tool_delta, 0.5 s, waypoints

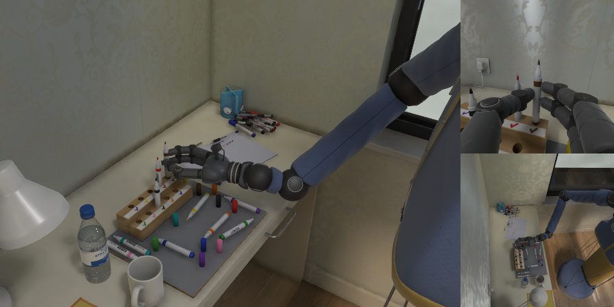R -148 788 1135, -95 3 32, 32 2 95, 8, tips 0 -16 177, 15 15 178, -15 15 178. Base. Camera 922, 2 56 83, 100 -3 0

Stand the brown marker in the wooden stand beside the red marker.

R496500501500500499492t500506497i500495498m500494498 B500500500
